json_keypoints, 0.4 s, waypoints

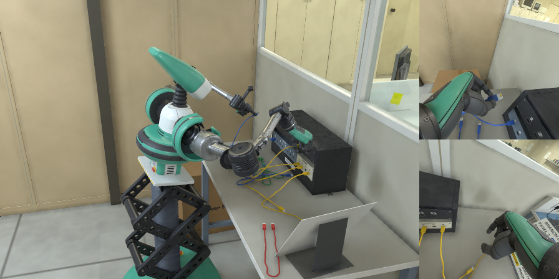R 485 -345 1048, 14 15 -98, 76 -65 0, 14, tips 15 26 124, 16 67 126, 6 44 74, -10 40 66, -22 39 59. L 578 225 1010, 74 -6 -67, -8 -100 1, 1, tips 16 -35 124, 16 -58 125, 7 -45 63, -10 -43 56, -22 -42 50. Base. Camera -487 -1559 1776, 37 83 -41, 91 -41 0
{"right": {"points": [469.0, -363.6, 1165.2, 472.2, -334.1, 1047.7, 498.3, -356.2, 1047.8], "thumb": [14.9, 26.3, 124.4], "index": [15.6, 67.4, 125.6], "middle": [6.1, 43.7, 73.9], "ring": [-10.1, 39.9, 65.8], "little": [-21.6, 38.8, 59.3]}, "left": {"points": [489.7, 232.7, 1090.7, 577.3, 214.4, 1010.0, 579.0, 235.6, 1009.9], "thumb": [16.1, -35.5, 124.1], "index": [16.4, -58.3, 125.1], "middle": [6.8, -45.1, 63.0], "ring": [-10.3, -43.1, 56.1], "little": [-22.0, -41.9, 50.5]}, "base": [0.0, 0.0, 0.000]}

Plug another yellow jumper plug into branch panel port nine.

{"right": {"points": [468.9, -363.8, 1165.3, 472.1, -334.2, 1047.8, 498.3, -356.3, 1047.9], "thumb": [14.6, 26.2, 124.1], "index": [15.5, 67.5, 125.5], "middle": [6.0, 43.7, 74.0], "ring": [-10.2, 40.0, 65.9], "little": [-21.4, 38.7, 59.3]}, "left": {"points": [552.1, 161.3, 1010.4, 617.7, 142.5, 911.1, 620.2, 162.4, 911.0], "thumb": [19.3, -57.7, 115.6], "index": [20.0, -35.5, 115.1], "middle": [6.7, -45.2, 63.0], "ring": [-10.6, -42.6, 55.9], "little": [-21.6, -41.9, 50.4]}, "base": [0.0, 0.1, 0.000]}
